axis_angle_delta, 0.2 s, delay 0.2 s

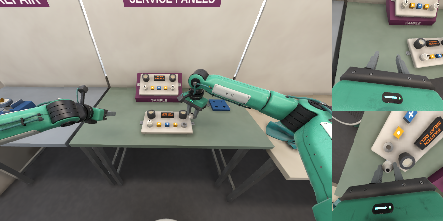R 617 -139 85, 1 -1 -100, 71 70 0, 30. L 585 291 127, 73 -21 -65, -27 -96 0, 50. Base. Head 0 40. Camera 140 1 518, 76 0 -64, 0 -100 0

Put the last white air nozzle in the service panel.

right position: -2.5 4.0 -1.2; rotation: 0.02 -0.01 1.00 9.4; gripper: 0.0
left position: 0.0 0.0 0.0
base: 0.0 0.0 0.0
head: -0.1 0.0
